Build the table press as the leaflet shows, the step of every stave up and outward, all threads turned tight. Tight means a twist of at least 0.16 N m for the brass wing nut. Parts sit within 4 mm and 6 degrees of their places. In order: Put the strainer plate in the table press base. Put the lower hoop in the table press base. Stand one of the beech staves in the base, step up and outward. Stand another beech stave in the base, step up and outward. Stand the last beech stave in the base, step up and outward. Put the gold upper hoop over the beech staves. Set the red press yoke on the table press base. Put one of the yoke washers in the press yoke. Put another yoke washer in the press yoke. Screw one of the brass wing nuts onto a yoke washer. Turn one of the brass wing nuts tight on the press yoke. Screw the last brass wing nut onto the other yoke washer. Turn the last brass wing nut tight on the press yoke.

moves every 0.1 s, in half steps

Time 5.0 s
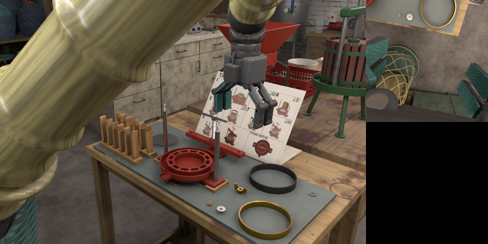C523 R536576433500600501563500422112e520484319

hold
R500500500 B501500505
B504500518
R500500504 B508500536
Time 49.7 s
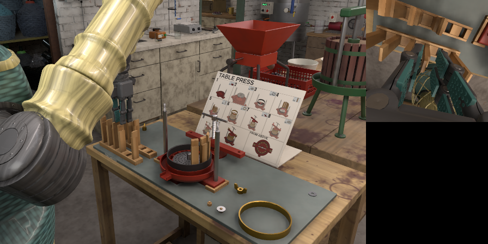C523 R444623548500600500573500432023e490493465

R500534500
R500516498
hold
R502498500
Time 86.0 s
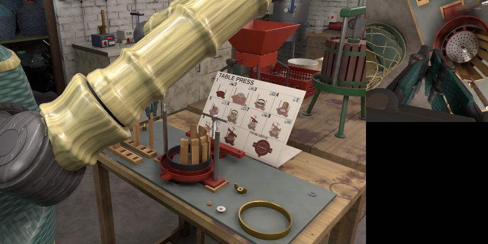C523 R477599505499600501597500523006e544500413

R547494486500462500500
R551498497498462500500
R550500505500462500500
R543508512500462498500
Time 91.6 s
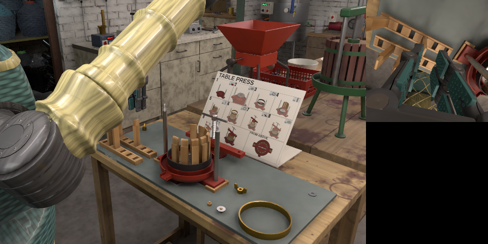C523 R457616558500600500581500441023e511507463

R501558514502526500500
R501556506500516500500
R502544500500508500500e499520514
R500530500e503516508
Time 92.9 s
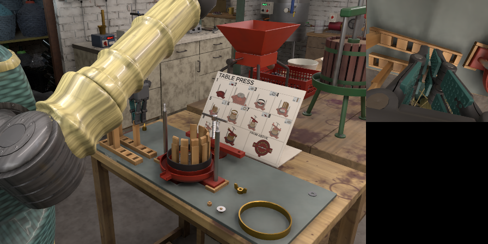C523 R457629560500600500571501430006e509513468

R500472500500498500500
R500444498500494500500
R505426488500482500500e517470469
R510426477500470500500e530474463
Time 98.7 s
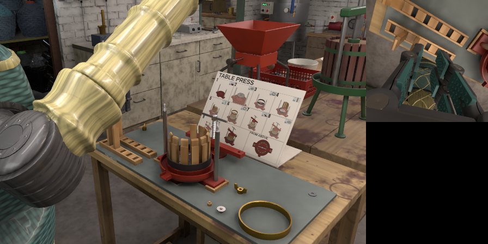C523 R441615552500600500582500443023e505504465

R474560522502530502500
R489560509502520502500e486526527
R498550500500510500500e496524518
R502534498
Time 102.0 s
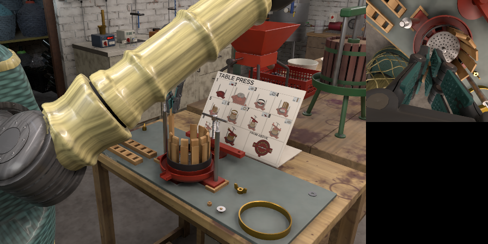C523 R493603521499600501597501474006e544504420

R500560500e506524519
R498550500e505520516
R500530500e503512510
R498512498
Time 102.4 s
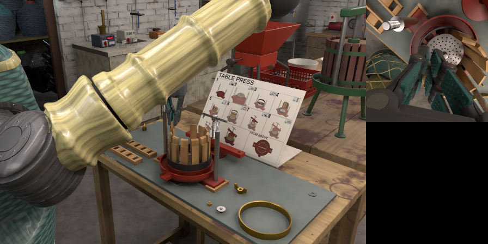C523 R494613521500600501597501476006e545508423

hold
hold
R500500502
hold
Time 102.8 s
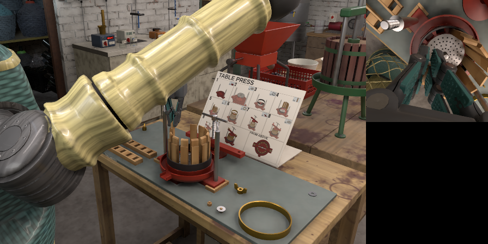C523 R493614521499600501597501475006e545508423

hold
R494506501
R490512503
R494516501
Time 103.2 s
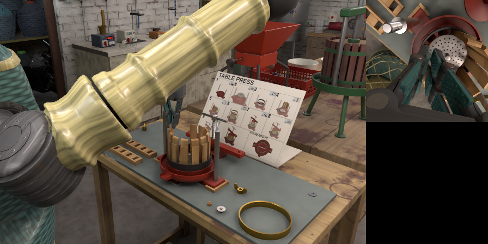C523 R492616522499600501597501475006e544508424

R498516500
R500518500
R498520500
R498522500e506514505
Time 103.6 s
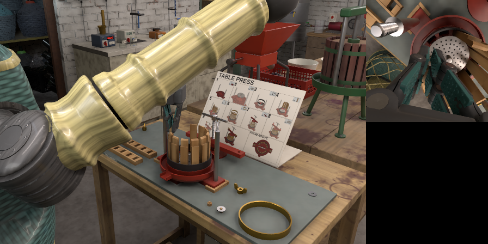C523 R492620522499600501597501475006e544509426

R498518500
R500510500
hold
hold
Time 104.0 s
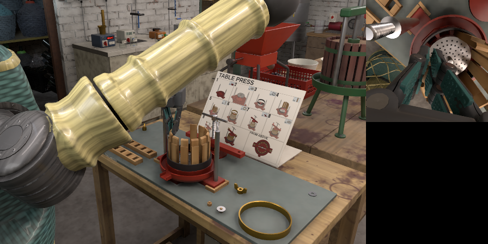C523 R492622522500600501597501475006e545511427

R500502500502500500517
hold
hold
hold
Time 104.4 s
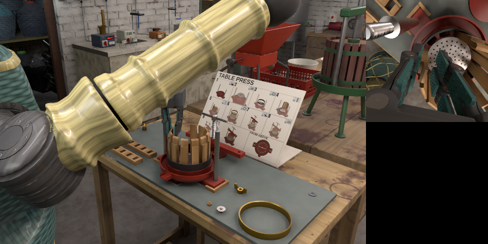C523 R492622522499600502597501475023e545511426

R498488500
R500468500
R492460501500504500500
R475470506498512500500
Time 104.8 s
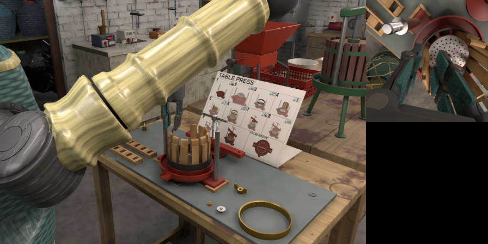C523 R492617522499600502597501474023e544508425

R450482518498518500500e471482531
R421488531500522500500e457482552
R404494539500520500500e443482569
R399498545500518500500e435484576
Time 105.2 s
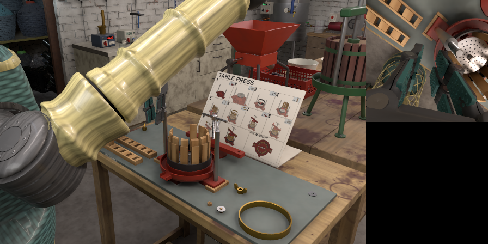C523 R477614527500600501592501460023e535504435

R401502551500516500500e433490578
R405504556500516500500e431496578
R408506558500516500500e429502576
R410506562500514500500e427508574
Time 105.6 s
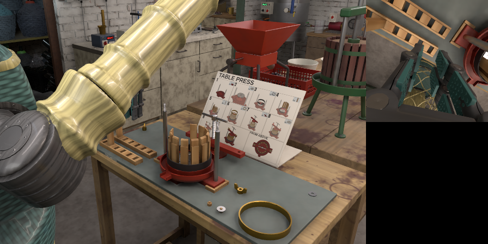C523 R453615541500600500585500448023e519503453

R414510566500514502500e427514572
R415514571502516500500e425518571
R423518571502518500500e428522566
R436524566502520500500e434526558
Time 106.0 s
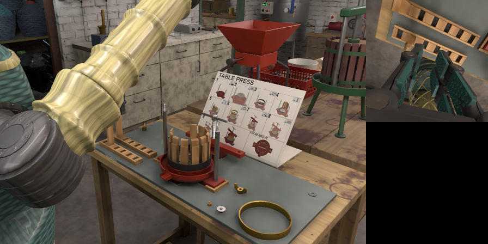C523 R437618554500600500579500439023e503507468

R455532550502518500500
R477542528502516500500
R493544511500510500500
R502536502
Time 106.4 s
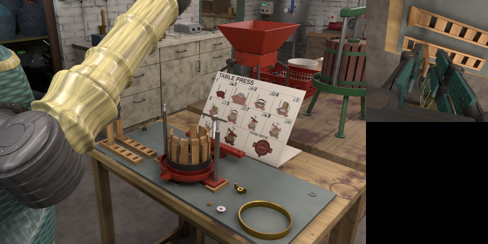C523 R430627562500600500572500430023e494512477

R502524500
R500510498502500500500e508508501
Re508504499
hold
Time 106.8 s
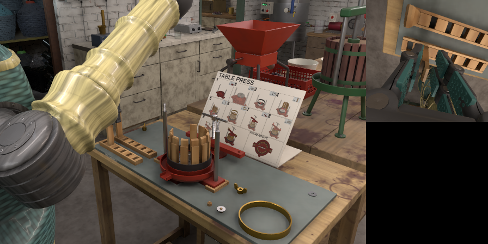C523 R430629561500600501572500430023e494514477

R500498500500500500477
hold
hold
hold
R500500500
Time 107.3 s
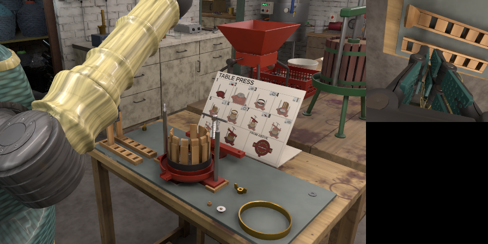C523 R430629562500600500572500430006e494514477

hold
R500500500
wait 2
R500480500
R502460500
R510456497
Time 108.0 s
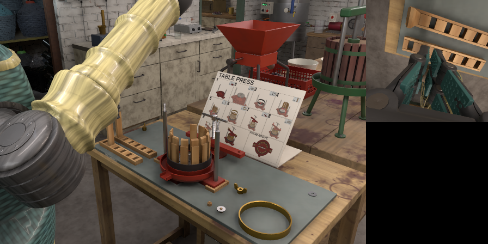C523 R431625562500600500572500430006e494511476

R527464494
R556464497e543490470
R583464497e558494463
R597464499e560494459
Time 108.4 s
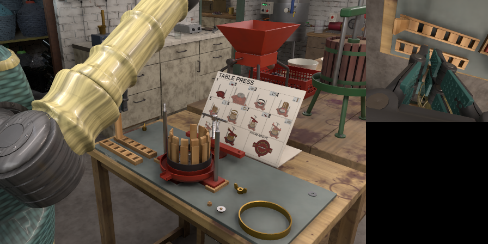C523 R442617561500600501572500430006e502508469

R599466499e554494459
R599466499500500500500e552494459
R597468497e550494458
R599468489e550494456
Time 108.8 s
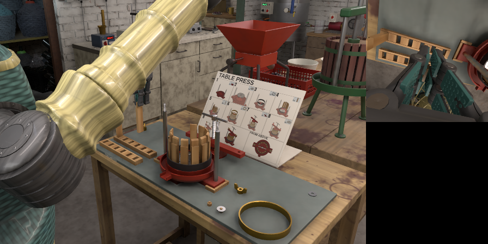C523 R464610561499600501572501430006e514507460

R598468483e549494452
R595468473e549490444
R588470460e550490440
R581472445e551486430
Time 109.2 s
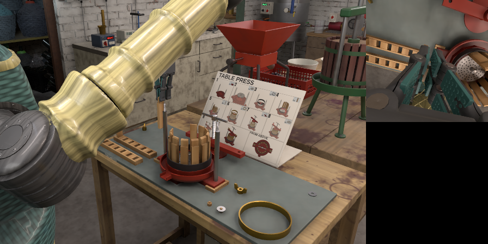C523 R485603555499600501572501430006e526505448

R572474432e549482424
R554480419e545480420
R536486413e542480417
R520498417e533486429
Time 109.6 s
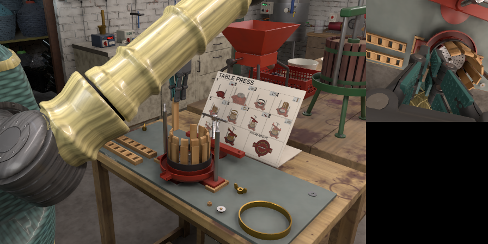C523 R498599538500600502572501430006e536501430

R508508430e523490446
R500522454e515498471
R496532478e509508495
R497550492e507518511
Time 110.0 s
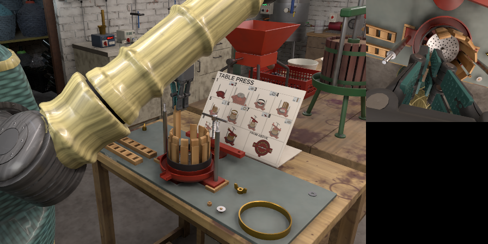C523 R499603527500600501572501430006e540501423

R498558500e506522519
R500548500
R500532500
R498514500
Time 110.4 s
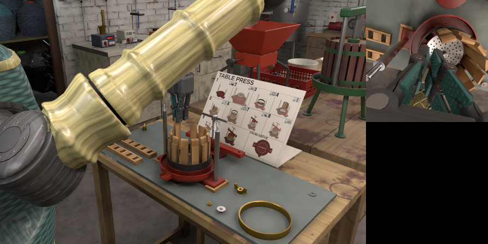C523 R499613527500600501572501430006e541504426

hold
R498498500
hold
R498500500
R496506504
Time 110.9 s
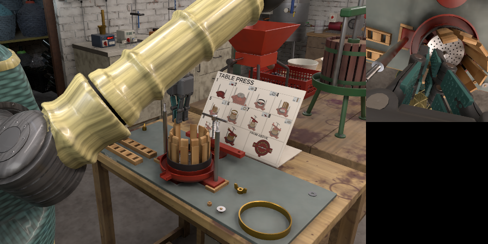C523 R499614527500600501572501430006e541504426

R491512505
R493514505
R496516502
R498520500
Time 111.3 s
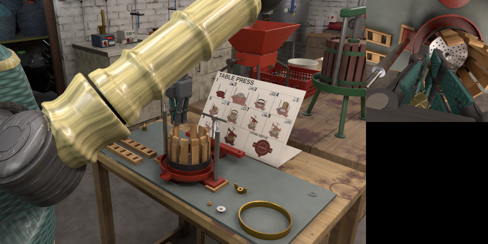C523 R497617528500600501572501430006e540505428

R500522500
R500522500e506512505
R500518500e506512503
R500510498e502506502
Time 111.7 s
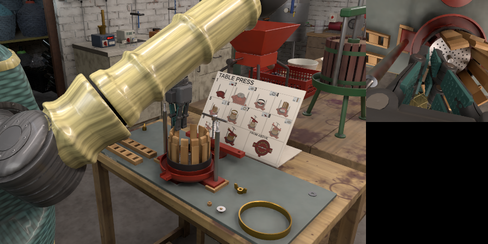C523 R498621528500600501572501430006e541508430

hold
hold
hold
R500500500500500500517
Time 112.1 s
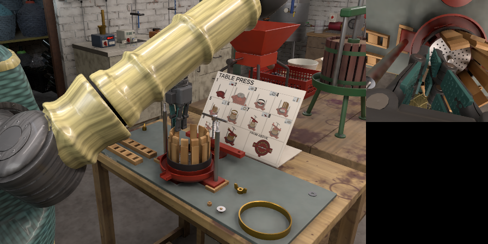C523 R498622527500600501572501430006e541508430

hold
hold
hold
R498482502
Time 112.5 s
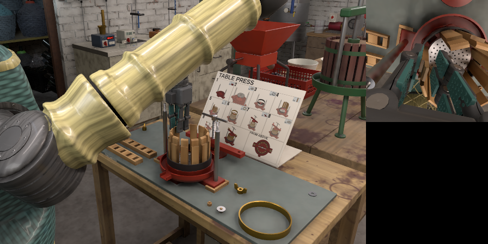C523 R498622527500600501572501430023e541508430

R498454502502500498500e497480484
R499430516504500496500e491474485
R499422538505500494500e478470500
R490432565505500494500e465474527
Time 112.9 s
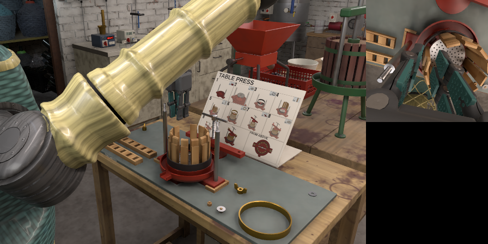C523 R498611530502600503572501430023e538502428

R476454586507500495500e455486554
R457474596507500493500e445494573
R443492593507500493500e438502581
R430504586507500493500e436504581
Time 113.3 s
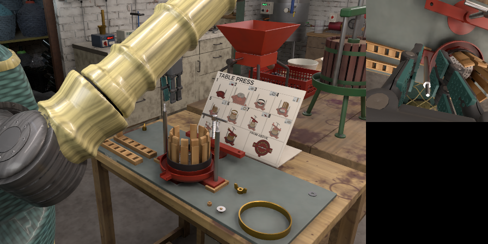C523 R491602548506600507572501430023e527501442

R420512579507500495500e433506578
R413518568507500495500e431506572
R408522560507500495500e430508568
R403524551507500495500e426506564
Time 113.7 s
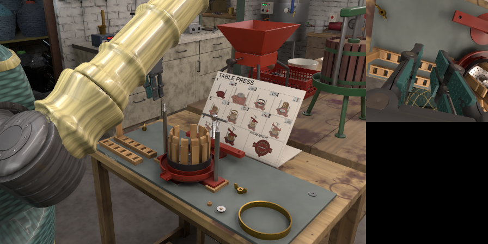C523 R471605566511599511572500430023e512502459

R399526545507500495500e424506559
R398528541509500495500e423508555
R398530535509500495500e421508551
R403534529507500495500e419510549
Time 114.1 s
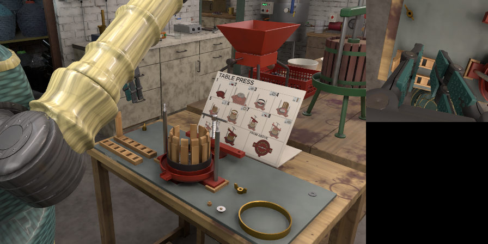C523 R449611575515598516572500430023e494504471

R411538524509500493500e422510543
R434544518509500493500
R465546509507500495500
R486544503
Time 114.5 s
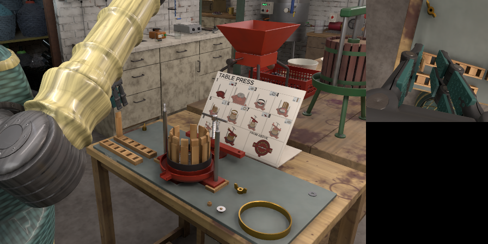C523 R434621579520596520571500430023e480507479

R496538500
R498524500
R500510500
hold
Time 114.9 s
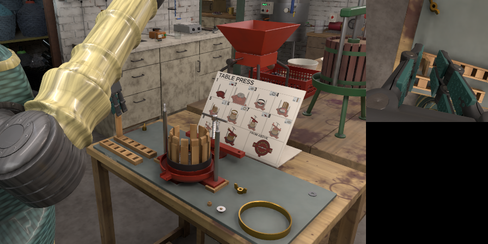C523 R434626579520596521571500430023e479509481

hold
R500498500502500500477
hold
hold
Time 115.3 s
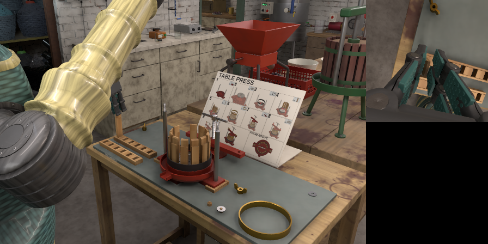C523 R434626579520596522571501430006e479509481

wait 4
R500500500
hold
hold
R500474500e507492493
R504448498500502500500e509480485
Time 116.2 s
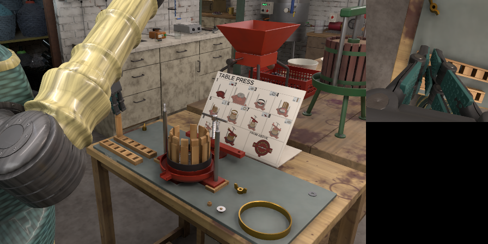C523 R434624579520596522571501430006e479508480

R521432490500510500500e514466475
R542430482500516500500e521460468
R563434474498518500500e536456455
R578444463498516500500e545458450
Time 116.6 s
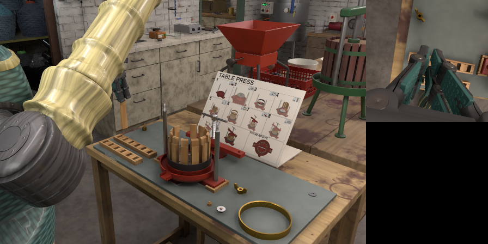C523 R442610576522596520564501423006e484499473

R584448455500516500500e551458444
R583452451500514500500e551462442
R581456449498512500500e552464440
R581460447498512500500e550466438
